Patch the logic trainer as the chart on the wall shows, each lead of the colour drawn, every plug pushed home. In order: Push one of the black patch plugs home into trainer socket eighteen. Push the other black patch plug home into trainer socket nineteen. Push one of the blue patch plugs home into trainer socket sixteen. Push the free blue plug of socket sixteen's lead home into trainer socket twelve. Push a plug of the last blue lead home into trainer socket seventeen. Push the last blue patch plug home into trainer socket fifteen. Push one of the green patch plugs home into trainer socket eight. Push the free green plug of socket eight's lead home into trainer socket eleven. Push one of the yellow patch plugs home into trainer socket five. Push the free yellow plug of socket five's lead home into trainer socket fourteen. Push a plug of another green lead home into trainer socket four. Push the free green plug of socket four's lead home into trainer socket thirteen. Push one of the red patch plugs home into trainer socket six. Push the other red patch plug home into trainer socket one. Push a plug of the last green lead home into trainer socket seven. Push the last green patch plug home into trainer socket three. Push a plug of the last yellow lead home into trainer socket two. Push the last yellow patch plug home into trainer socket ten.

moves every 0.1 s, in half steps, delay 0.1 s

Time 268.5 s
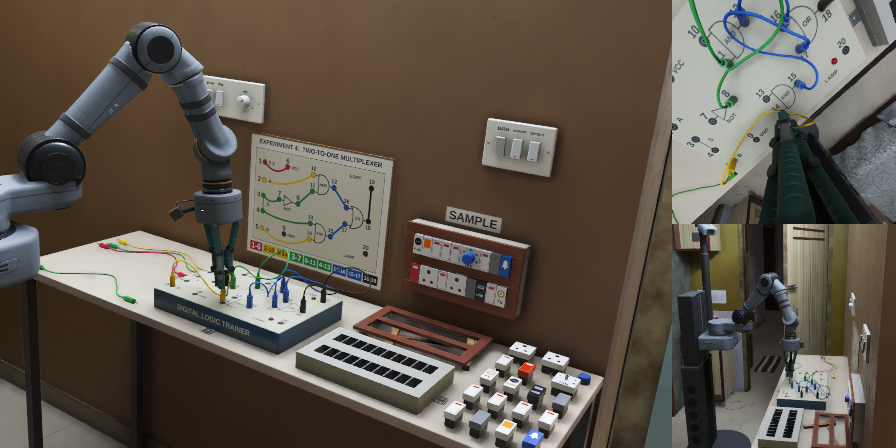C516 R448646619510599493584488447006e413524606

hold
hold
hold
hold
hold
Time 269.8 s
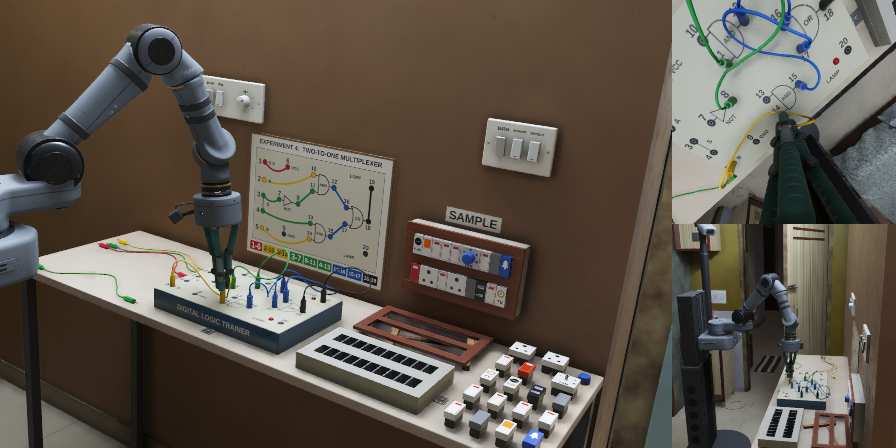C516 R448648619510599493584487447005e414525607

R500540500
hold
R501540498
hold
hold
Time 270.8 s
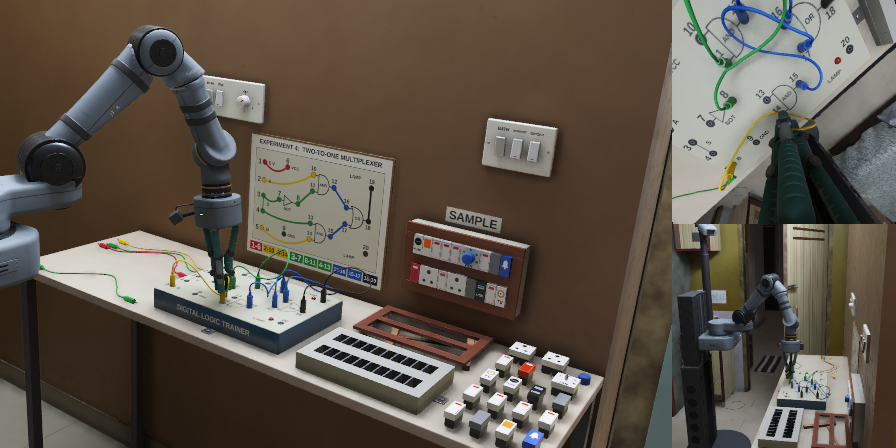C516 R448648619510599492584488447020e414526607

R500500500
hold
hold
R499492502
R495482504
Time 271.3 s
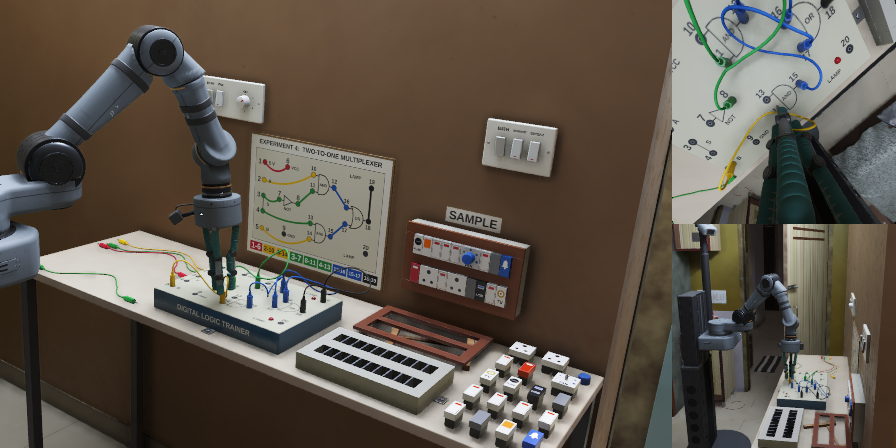C516 R448648619510599492584488447022e414525607

R491470506500500500503
R490458507
R492442507
R490430507500498500500
R474426511494490498500
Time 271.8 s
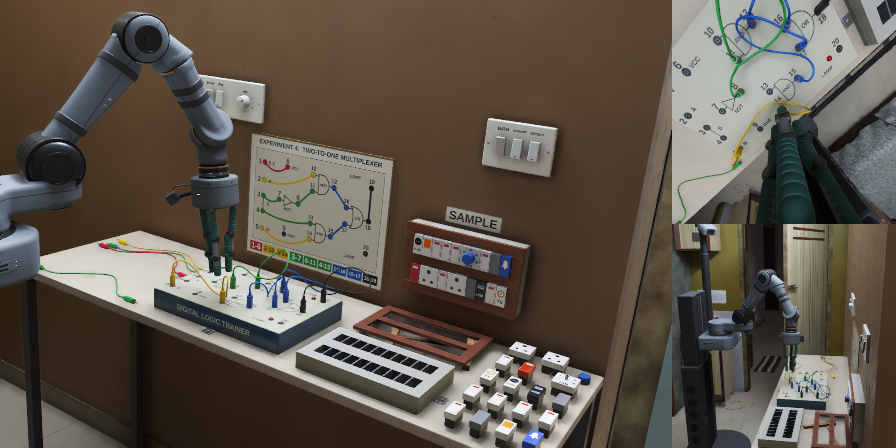C516 R446634621510599493584487447025e405518603

R457434518488480496500
R445464524482474494500
R439494524479472494500
R438510526479472494500
R436516525479470494500
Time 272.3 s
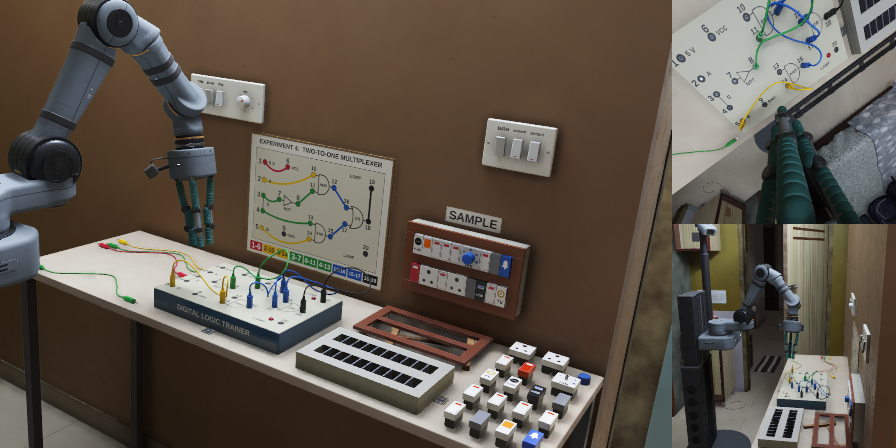C516 R431626626518596481593477470025e390514609

R434520525479470494500
R432524527479470494500
R434526528480470493500
R432530527482470494500
R430532527482472494500
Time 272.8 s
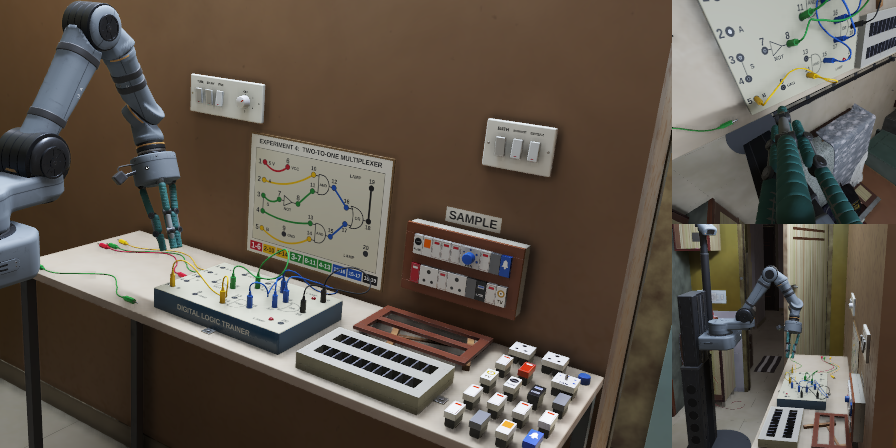C516 R414633634531590471595468503025e377518624

R428536529482472494500
R427540531482470494500
R427544531479470494500
R427550531481472496500
R431554529484472495500
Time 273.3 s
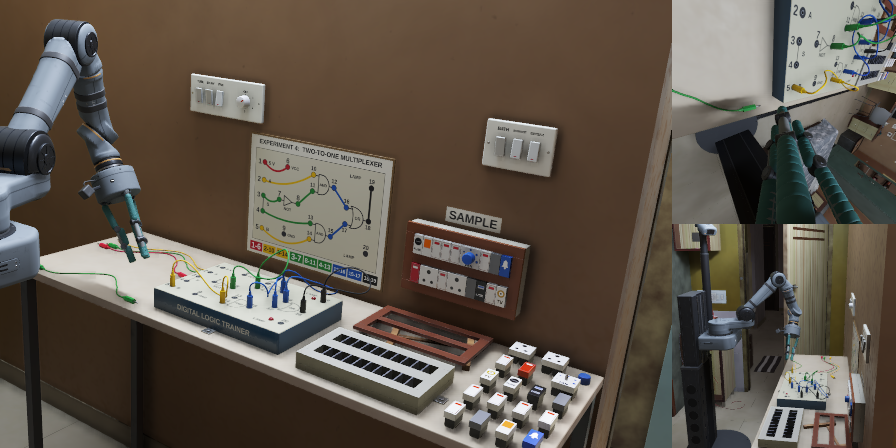C516 R396642642544583465589466532025e362527640

R443552522485476496500
R457548518488480496500
R473536512491486498500
R484522508496492499500
R493510502
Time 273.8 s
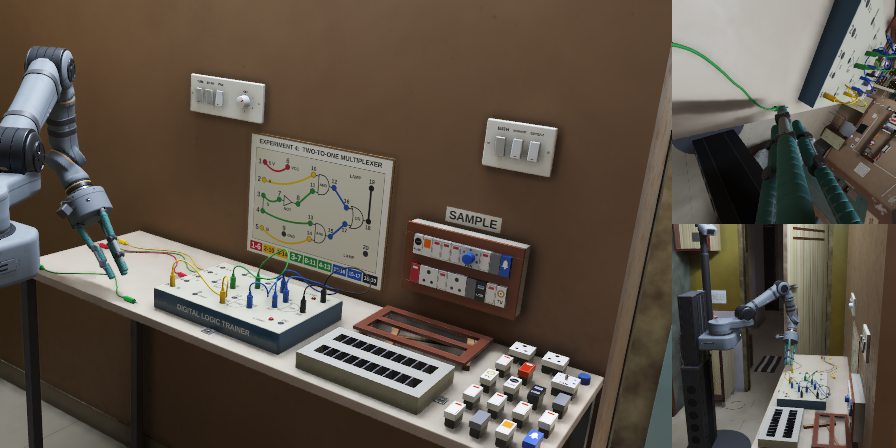C516 R384655647554576464579468552025e345544653

R497504500502498501500
R500500500
hold
hold
hold
R506504495
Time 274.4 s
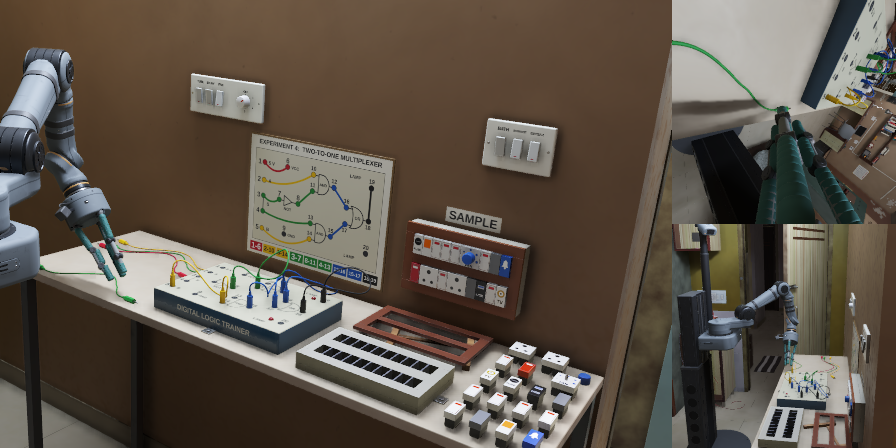C516 R383655647554577465579468553025e345543653

R513508490
R524514481
R532520471
R529522474
R522522481
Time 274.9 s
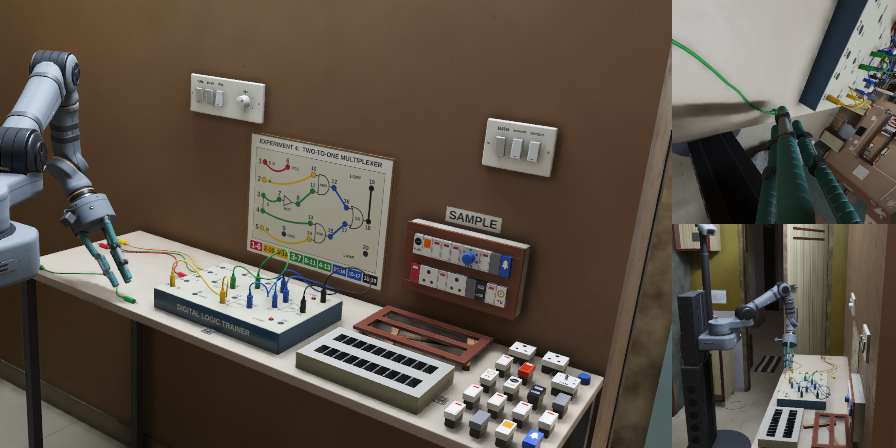C516 R389659642554577465579468552025e350546654

R511522488
R505522494
R501518498
R500514500
R500510500
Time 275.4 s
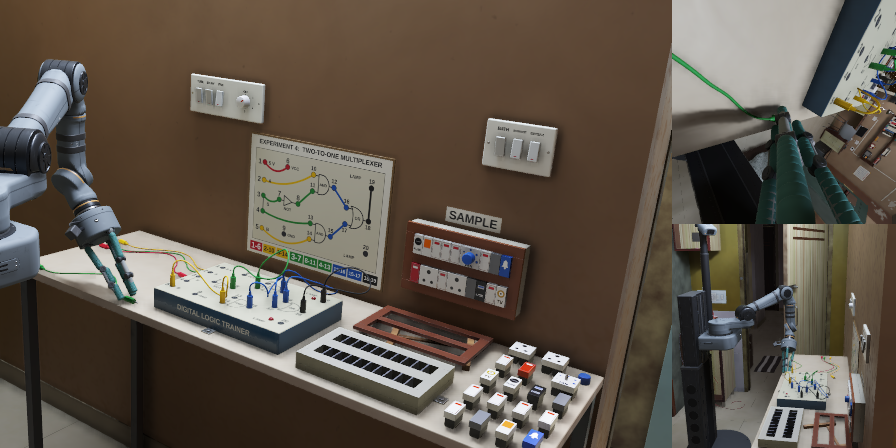C516 R391665640554577465579468553025e351550656

hold
hold
R500504500502498501490
R499504502502498501490
R499504502499500502475
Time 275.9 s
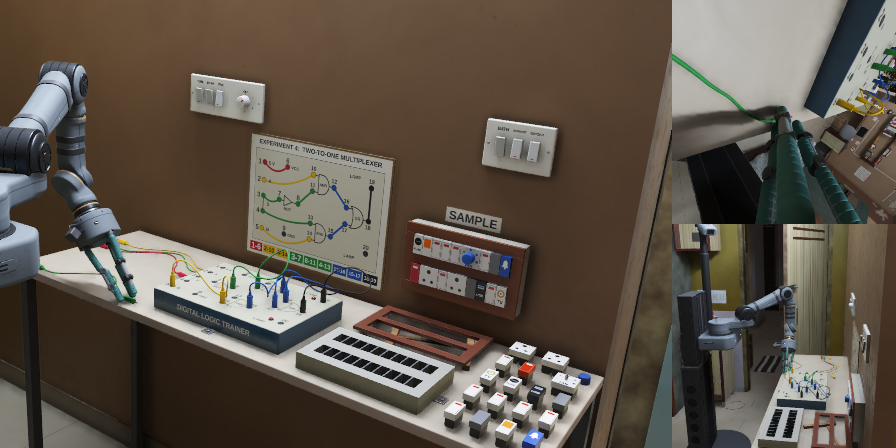C516 R391665640554577466579468553023e351550656

R502504501
R503502500500500500500
hold
hold
hold
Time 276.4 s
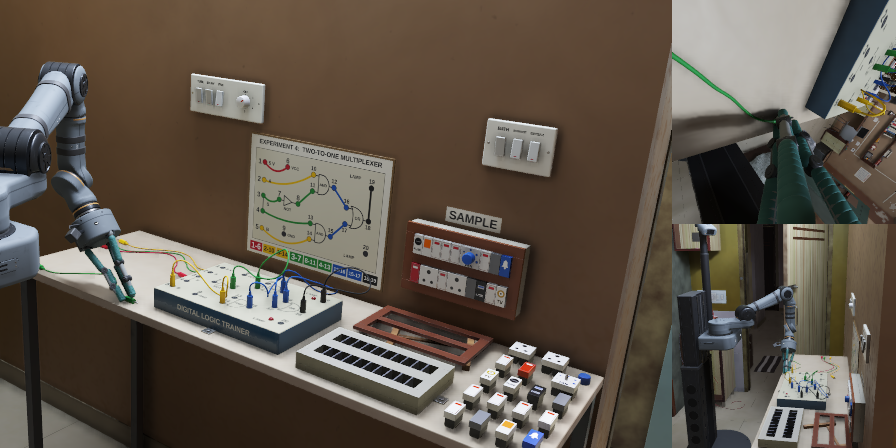C516 R391666640554577466579468553015e351551656

hold
hold
R500492500
R500480500
R503468500504500505500
R507460500508502509500
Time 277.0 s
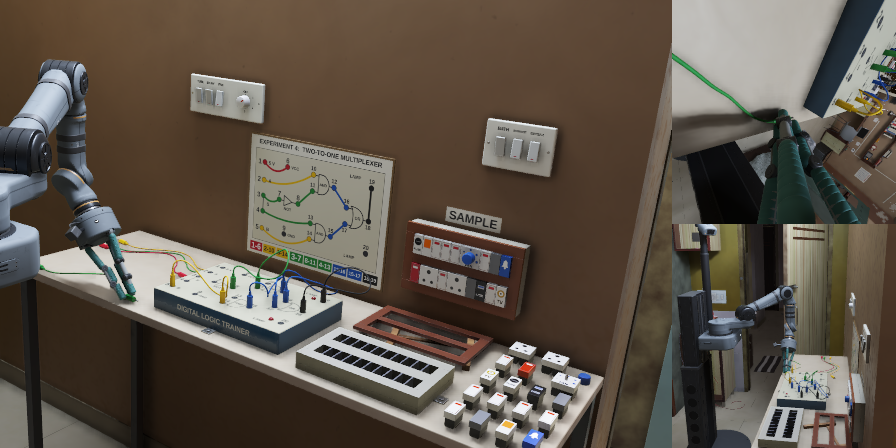C516 R391664640554577466579468553015e351549655

R514458501515504516500
R517460500518506523500
R519460502520506527500
R518460503521504528500
R518460503522504527500
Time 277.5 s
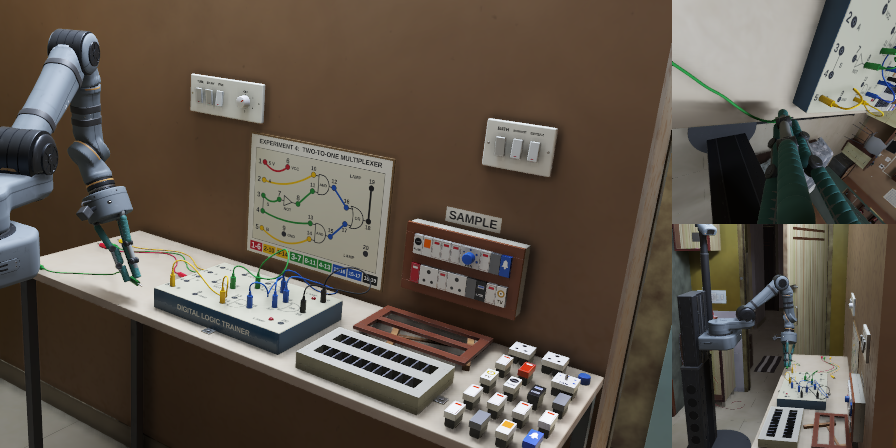C516 R395651640536591478586477545015e367526638

R519460502522506527500
R520460503521506528500
R522460504521506528500
R524462505524504528500
R525466504524504528500
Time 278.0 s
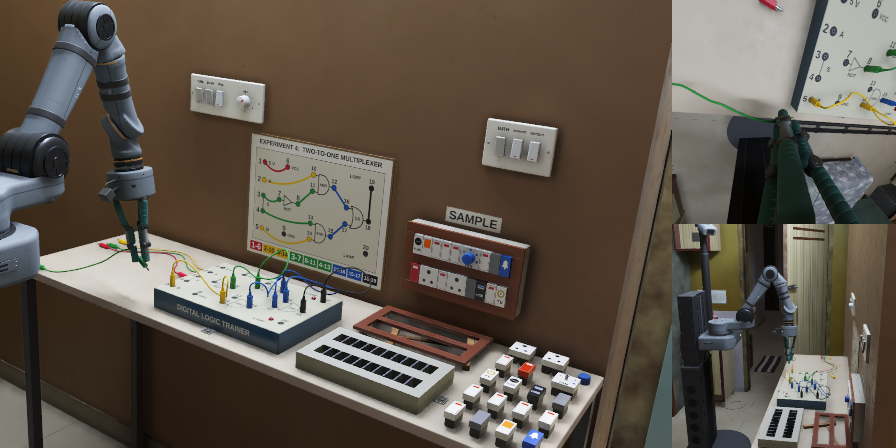C516 R399641641514599495592489538015e378516620

R525470504523504530500
R525474506523504530500
R527478508524504531500
R530480507524504531500
R532482507524504531500
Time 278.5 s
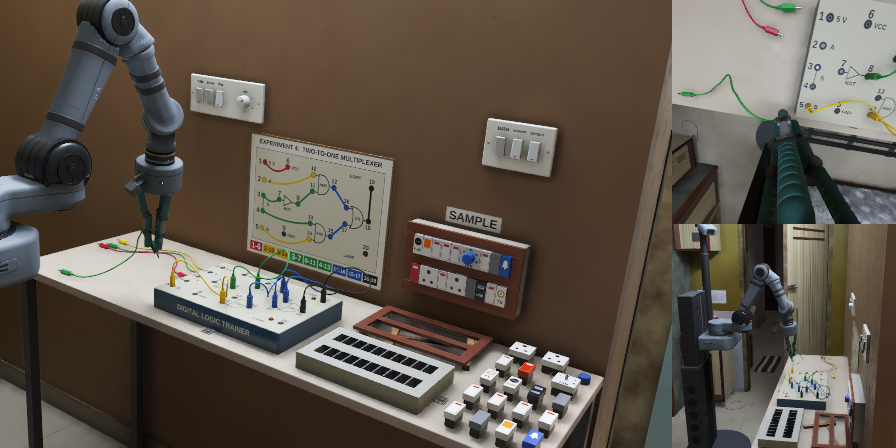C516 R407633642486597519594507533015e399513600

R534484508524506531500
R534490508524506528500
R537492508524504528500
R538492509524504528500
R540494507524506528500
